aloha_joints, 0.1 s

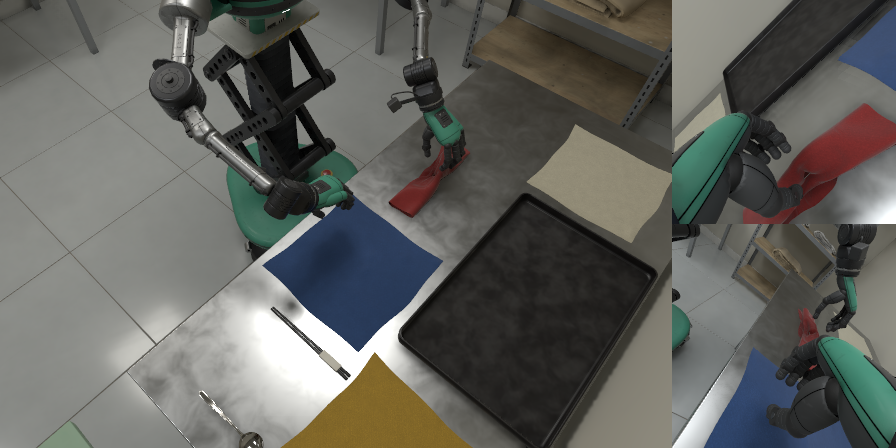R joints 64 51 -63 56 121 -83 -96, 525 -315 91, 1 18 -98, 0 98 18, 30, tips 15 24 125, 21 69 125, 4 70 125, -13 70 122, -28 72 109. L joints 68 13 -74 70 34 -65 55, 616 -19 80, 0 -1 -100, -99 10 0, 39, tips 15 -20 124, 21 -74 125, 4 -74 125, -13 -75 122, -28 -76 110. Torso joints 291. Base. Camera 1022 -824 1042, -39 42 -82, 73 68 0
[1.193, 0.222, -1.296, 1.217, 0.593, -1.139, 0.953, 0.41, 0.015, -0.020, 0.124, 0.021, -0.074, 0.125, 0.004, -0.074, 0.125, -0.013, -0.075, 0.122, -0.028, -0.076, 0.110, 1.117, 0.895, -1.102, 0.978, 2.113, -1.446, -1.667, 0.32, 0.015, 0.024, 0.125, 0.021, 0.069, 0.125, 0.004, 0.070, 0.125, -0.013, 0.070, 0.122, -0.028, 0.072, 0.109, 0.291, 0.000, 0.000, 0.000]

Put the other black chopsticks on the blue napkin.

[1.191, 0.239, -1.294, 1.239, 0.621, -1.117, 0.895, 0.41, 0.015, -0.020, 0.124, 0.021, -0.073, 0.125, 0.004, -0.073, 0.125, -0.013, -0.074, 0.122, -0.028, -0.076, 0.110, 1.117, 0.895, -1.102, 0.979, 2.112, -1.446, -1.667, 0.31, 0.015, 0.025, 0.125, 0.021, 0.069, 0.125, 0.004, 0.070, 0.125, -0.013, 0.070, 0.122, -0.028, 0.071, 0.109, 0.291, 0.000, 0.000, 0.000]
